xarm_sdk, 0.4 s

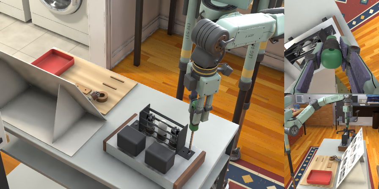R 761 126 226, 0 0 -100, 62 79 0, 31. Base. Camera 1631 356 1037, -69 -32 -65, -45 89 4
arm.set_servo_cartesian([761.4, 126.1, 226.0, -179.9, 0.2, 141.8])
arm.set_gripper_position(220)
base.move(0.0, 0.0, 0.0)

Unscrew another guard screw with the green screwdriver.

arm.set_servo_cartesian([752.5, 125.8, 252.8, -180.3, 0.0, 128.3])
arm.set_gripper_position(133)
base.move(0.0, 0.2, 0.0)
